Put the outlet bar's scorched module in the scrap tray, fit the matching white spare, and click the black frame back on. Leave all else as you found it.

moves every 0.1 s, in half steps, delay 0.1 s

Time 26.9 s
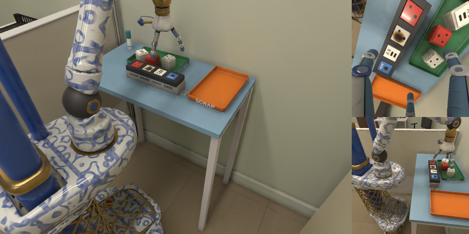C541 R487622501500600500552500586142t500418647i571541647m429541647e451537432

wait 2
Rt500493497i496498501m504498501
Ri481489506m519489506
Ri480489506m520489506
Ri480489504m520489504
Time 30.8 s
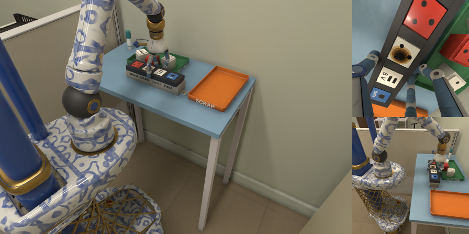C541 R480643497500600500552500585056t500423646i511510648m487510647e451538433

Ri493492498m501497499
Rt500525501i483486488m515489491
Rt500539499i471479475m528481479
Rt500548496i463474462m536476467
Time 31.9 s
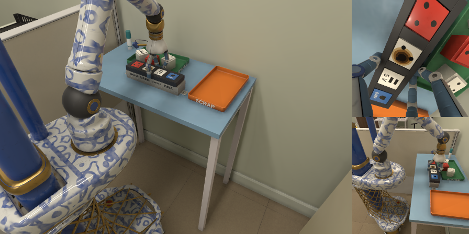C541 R480644496500600501552499585048t500430645i504511647m493511645e451537433

R501482499t500543497i470471466
R501466499
R497458497i471470467
R492462486
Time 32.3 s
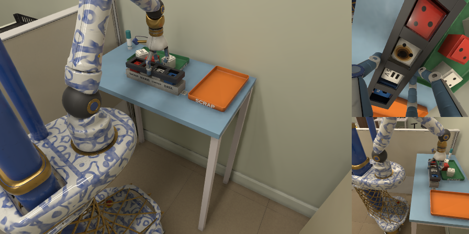C541 R480637496500600500552500585048t500430645i504511647m493511645e450536431

R483472472
R468484450
R455494429m527474472
R451504419
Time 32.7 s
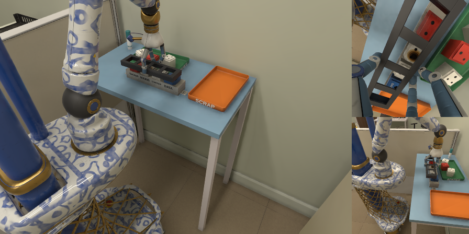C541 R473634486500600501552499585048t500430645i504511647m493511645e443531421

R454516422
R466542446i472470468
R479566467
R492578486
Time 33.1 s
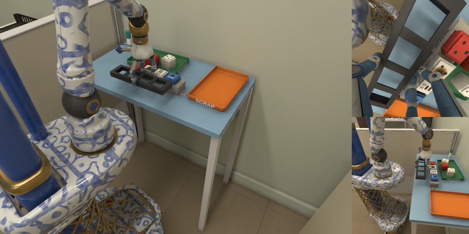C541 R466642473500600500552500585048t500430645i504511647m493511645e439529415

R499576496
R500552500
R500526500i473470469m526473473
R499510499
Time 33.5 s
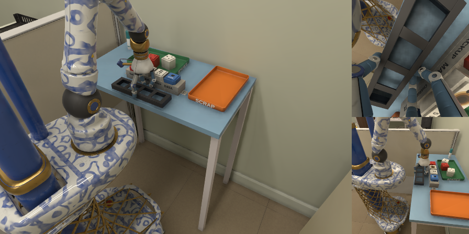C541 R465654473500600500552500585048t500430645i504511647m493511645e444532422

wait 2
Rt500516503i486482486m513485489
Rt500501503i508505500m492504499
Rt500507505m492505499
Rt500511506i507506499m493505499
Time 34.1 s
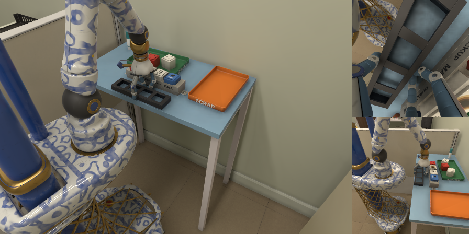C541 R465655473500600500552500585053t500426646i506512646m490512644e444532422

Rt500509505i509504499m492504498
Rt500502503i510502499m491502499
Rt500491498i512500499m488501499
hold
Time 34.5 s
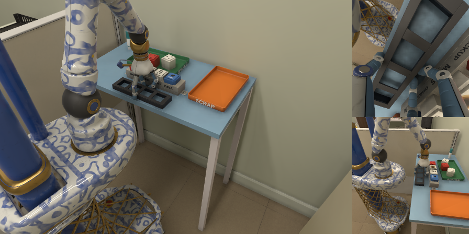C541 R465654473500600500552501585065t500430650i516519645m481518643e444532423

Rt500474488i502501503m500500503
Rt500482492i498501503m504500503
Rt500491496i498499502m504498502
Rt500502502i500496500m501496501
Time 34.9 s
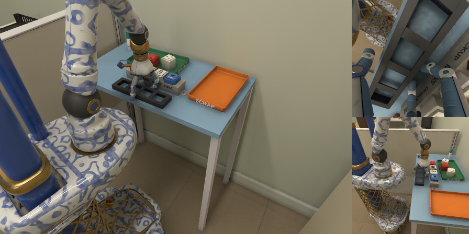C541 R465655473500600500552500585084t500407641i520519647m478518645e444532423

R500498500t500505504i502496500m499496501
R500490500t500504503i502497500
R500476500
R500448500
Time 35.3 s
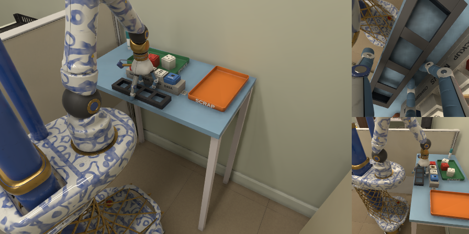C541 R465653473500600500552500585078t500412645i522515647m478514646e443531421

R501424501t500501501i501499500
R503422509t500501501m500499500
R507436524
R517462554t500502500
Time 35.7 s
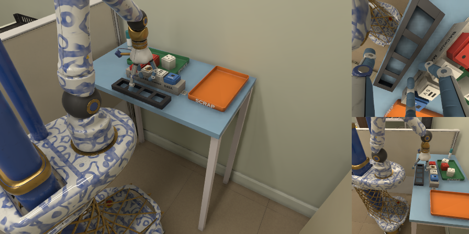C541 R466638474500600500552500585077t500413646i523514647m477514646e438529414

R524486581
R526498598t500501500
R525504596
R521518575
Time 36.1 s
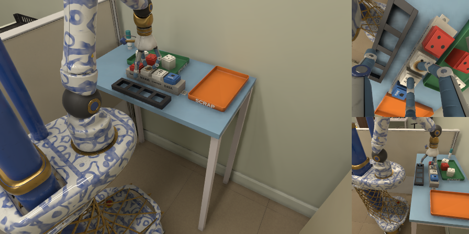C541 R471635492500600499552501585076t500415646i523514647m477513646e446534428

R514534548
R508536523
R503528506
R500516500
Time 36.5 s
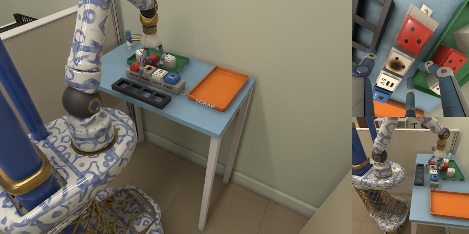C541 R473641501500600499552501585076t500415646i523514647m477513646e449538435

hold
hold
hold
R500502500t500509500i495496499m504497500
R501504501t500509500
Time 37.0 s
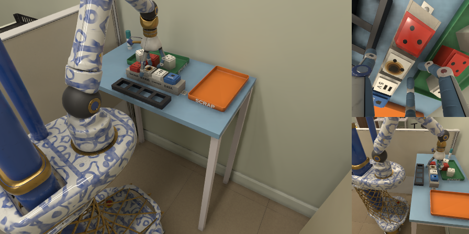C541 R473643501500600500552500585076t500415646i523514647m478513646e450538435

R501502499t500509500
R500500497t500510500i496498500m504498500
R497500494t500514500i496498500m504498500
R494500494t500516500i496498500m504498500
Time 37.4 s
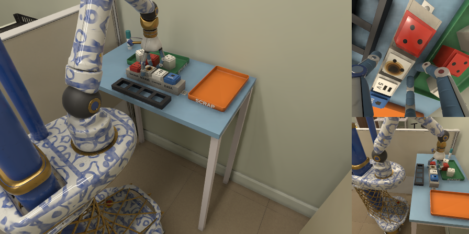C541 R473643500500600500552500585058t500429646i517510646m482510647e450538435

R496500496t500513500i496498500m504498500
Rt500506500i496498500m504498500
R500498500i496498500m504497500
Ri496497500m504497500
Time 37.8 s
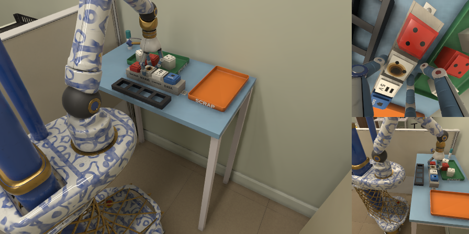C541 R473643500500600500552500585045t500440646i513508647m486508647e449538435

Ri495497500m500499500
Ri495496499
Ri494496499
Ri494495498m500500499
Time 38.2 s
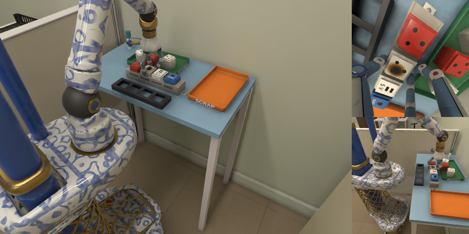C541 R473643500500600500552500585043t500440646i510507648m487508647e449538435

R501500499i494495498
Rt500511500i491493494m509494495
Rt500525498i478485482m522487485
Rt500537494i467479469m532481474
Rt500540492i469478468m529481474
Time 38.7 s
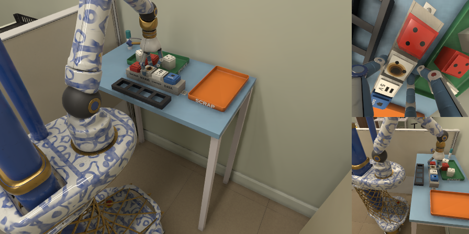C541 R473643500500600500552500585035t500441646i505506646m493507644e449538435

Ri470478469m527481475
Rm526481476
Rt500539493i471477470m526480476
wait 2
R500488500
R500474500
R500446500
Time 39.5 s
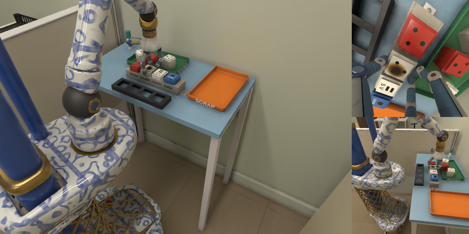C541 R473642499500600500552500585034t500442646i504506645m494506644e449537434

R501426499500502500500i472476470m525479476
R510430496500504500500
R523440489499510501500
R550470479499522501500
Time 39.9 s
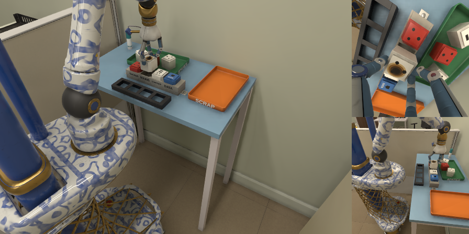C541 R475627498500600500556500583034t500442646i504506645m493506644e446534429

R574496467500534500500t500538493i473475471m525479477
R592504460500542500500
R599502455500544500500
R599502455500546500500
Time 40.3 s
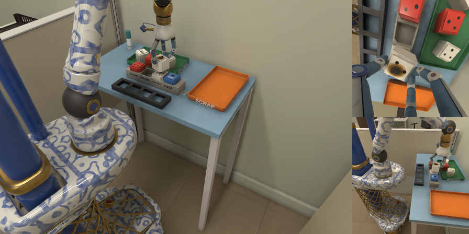C541 R493627490499600500577500564034t500442646i504506645m494506644e451535427

R602500455499546499500
R602498455499546499500m523479478
R602500455500546500500
R604500454500548500500
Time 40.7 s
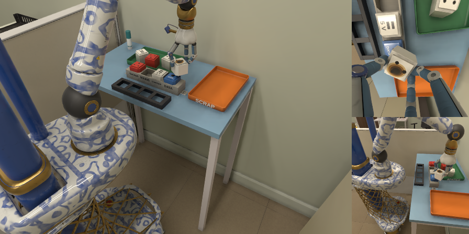C541 R515627481499600500594501533034t500442646i504506645m494506644e459538428

R604500454499546499500i474475472
R601502454499546499500
R599508455501546499500
R589530460501540499500m522479479
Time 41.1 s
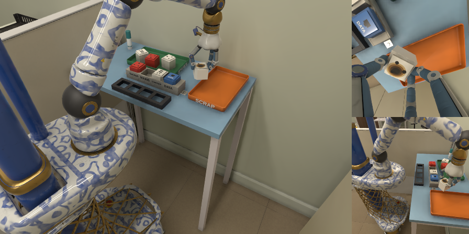C541 R537628471499600500600501498034t500442646i504506645m494506644e470545430

R578554465500534497500
R548572480500522497500
R523578489501512499500i475475473m522479480
R507560496500504500500
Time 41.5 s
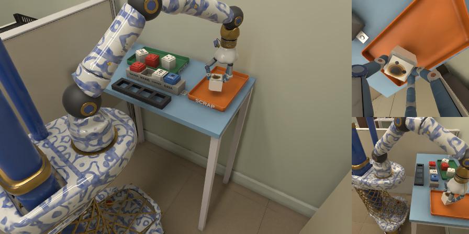C541 R549642465499600500598501480034t500442646i504506645m494506644e480553432

R501532501
R499512501
Ri475474473m521479480
hold
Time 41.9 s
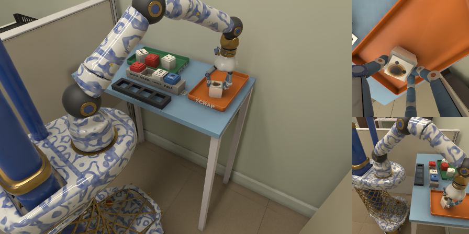C541 R549646465500600500598500480034t500442646i504506645m493506644e481554433

hold
Rt500494501i503500498m493504499
Rt500497503i508505500
Rt500500503m493505499
Rt500501503i508505499m492505499
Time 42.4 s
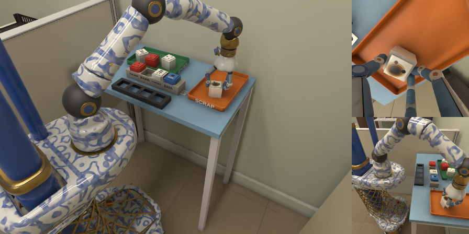C541 R549646465500600500598500480044t500438648i509509645m488509643e481554433

Rt500494501i509505500m490506501
Rt500489499i508505501m493504501
Rt500489499i507502502m496502503
Rt500491499m498499503
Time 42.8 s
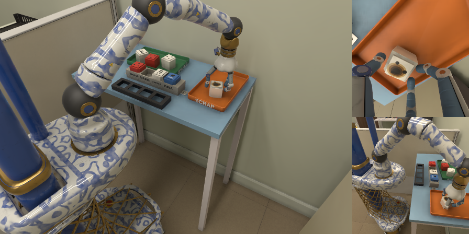C541 R549646465500600500598500480063t500429649i518514645m480514644e481554433

Rt500493499i503499501
Rt500493499
Rt500493499
Rt500493498
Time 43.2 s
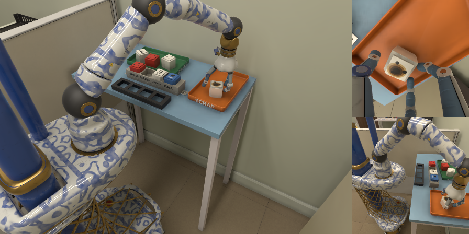C541 R549646465500600500598500480071t500419647i521513646m478513646e481554433

R500498500t500495498
R500490500t500497499
R499476501
R491458508500502500500
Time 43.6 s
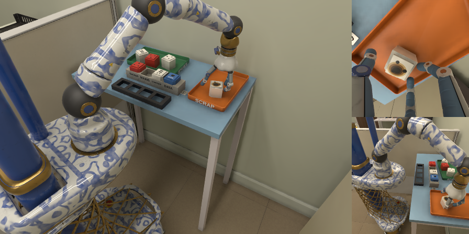C541 R549644465500600500598500480074t500414646i521513646m478513646e480553433

R482448518500506500500
R460460539500512500500
R442480560500518500500
R430494572500522500500
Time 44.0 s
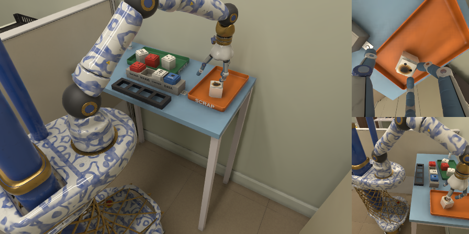C541 R541636474500600500596500471074t500414646i521513646m478513646e474550435

R425498577500524500500
R422500577501524501500
R422500580501522501500
R423500579499522501500
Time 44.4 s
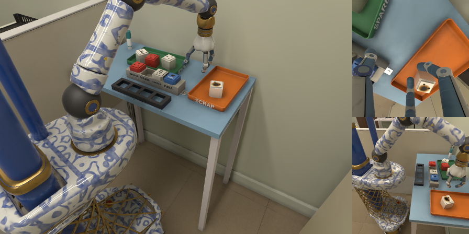C541 R525636491500600500589500455074t500414646i521513646m478513646e465548441

R422500580499524501500
R423500579501524501500
R422500577501524501500
R429504570501522501500
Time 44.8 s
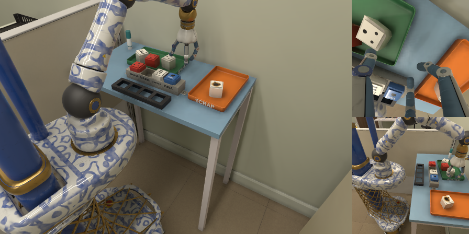C541 R508636508500600500580500439074t500414646i521513646m478513646e457550449

R437510565500518500500
R459516544500512500500
R477520522501506501500
R493514507
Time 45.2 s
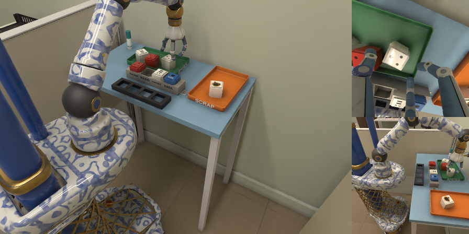C541 R498639518500600500573500432074t500414646i521513646m478513646e453553454

hold
R500500500
R500498500500502500500
hold
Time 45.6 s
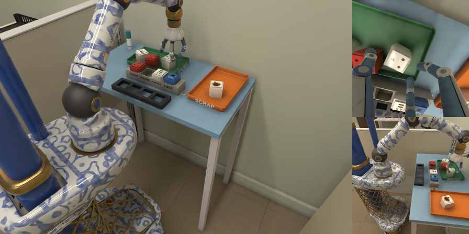C541 R498639518500600500573500431074t500414646i521513646m478513646e453553455

hold
R497512500500498500500
R496522499
R497526500
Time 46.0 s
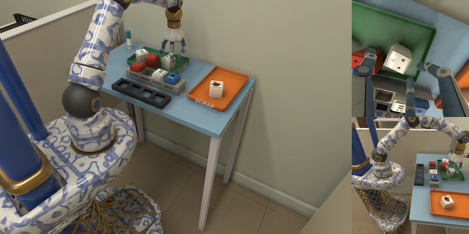C541 R498642518500600500573500432074t500414646i521513646m478513646e453554455

R499522501
R499514501
hold
hold
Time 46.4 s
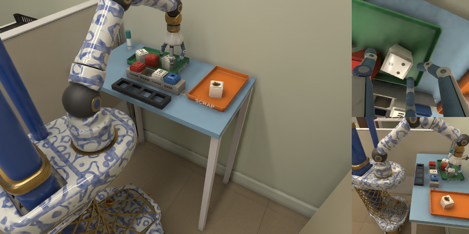C541 R497645518500600500573500432074t500414646i521513646m478513646e454555456

hold
Rt500509501i497497501m503498501
hold
Rt500508500i496497500m504498500
R499500501t500508500i494497500m505497500
R497500503t500512500i494497500m505497500
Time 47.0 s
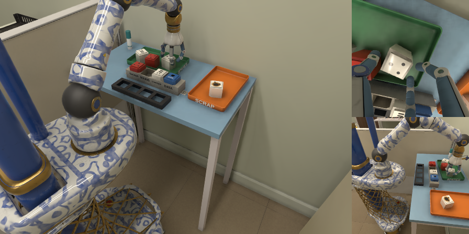C541 R497645518500600500573500432062t500424647i518510647m482511647e454555456

R493500504t500515500i495497500m505497500
Rt500514500i494497500m505497500
R497498503t500511500i494497500m505497500
Rt500504499i499499499m505497499
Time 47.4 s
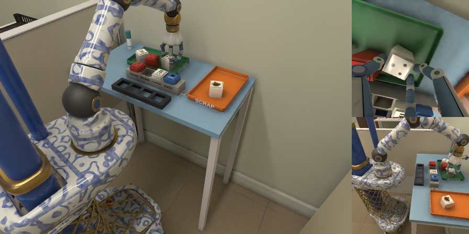C541 R496645519500600500573500432044t500440647i512508648m487508647e453555456

Rt500509500i492494495m508495496
Rt500522498i478485484m521487485
Rt500535495i468479472m530481473
Rt500540492i470478470m529480472
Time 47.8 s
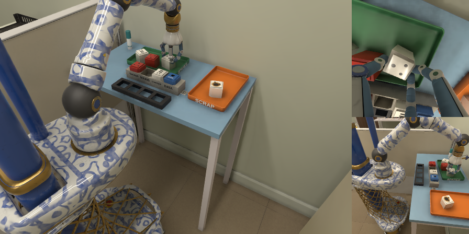C541 R496645519500600500573500432035t500441646i506507645m494507645e453555456

Rt500540492i472478472m528480474
Rm527479474
Rt500538492i473477472
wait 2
R500490500i473476472m526478474
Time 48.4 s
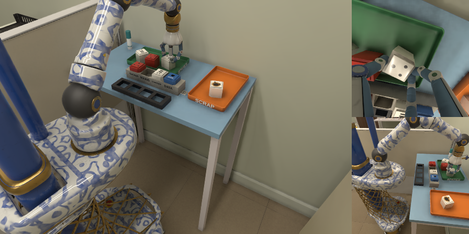C541 R496645519500600500573500432034t500442646i505507645m494507644e453555456

R500478500
R499452499
R499430499500502500500t500538493i474476473m525478475
R493432490500510500500
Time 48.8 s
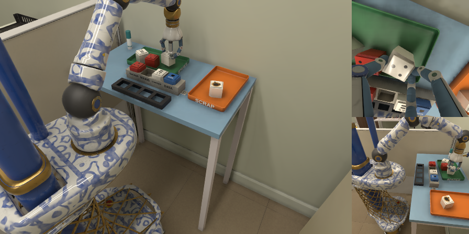C541 R496636519500600500573500431034t500442646i505507645m494507644e452552454

R485446482500520500500
R465468464500542500500
R449488449500564500500i475475474m524477476
R438498437500578500500
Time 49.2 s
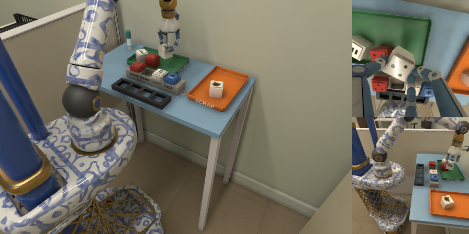C541 R489628512500600501549501413034t500442646i505507645m494506644e445544447

R434498433499584501500
R434498433499584501500
R437500436497580500500
R451500450497562500500i477475475m524477477
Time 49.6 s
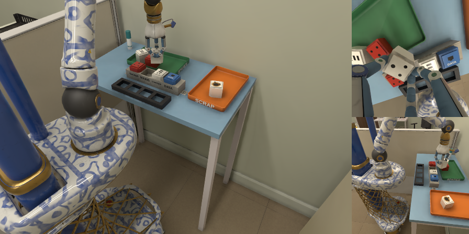C541 R475628498501600501489501401034t500442646i504506645m494506644e435535434

R469498469500540500500
R479498479500530500500
R479500479499528501500
R479502479499526501500i477474475m522477477e463498497
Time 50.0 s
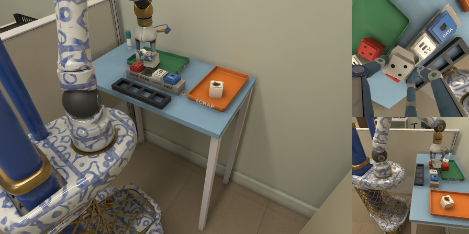C541 R469628492501600500463501407034t500442646i505506645m494506645e432532427

R482512482500524500500e445504510
R483524486499518499500e449508517
R493530490499512499500e467510521
R499528496i478474475m521477478e480510520
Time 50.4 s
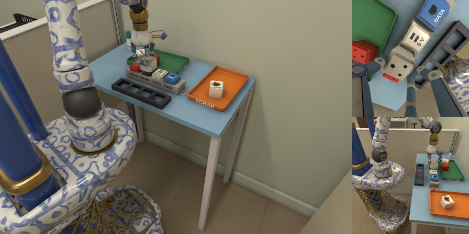C541 R466633488501600500450501413034t500441646i505506645m494506644e422533430

R499518499e490506513
hold
Ri479474477m520477479
hold
hold
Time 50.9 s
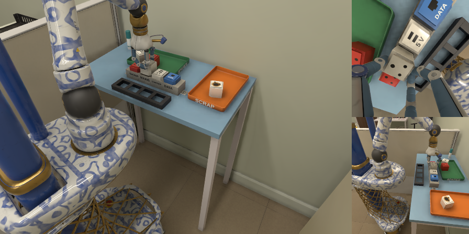C541 R466635488502600500450501414033t500441646i505506645m494505645e421534432

hold
R500500500503500500500e494502500
R500504500e489504503
R500508500i480474477m519477480e489506508
R500510500e489506511
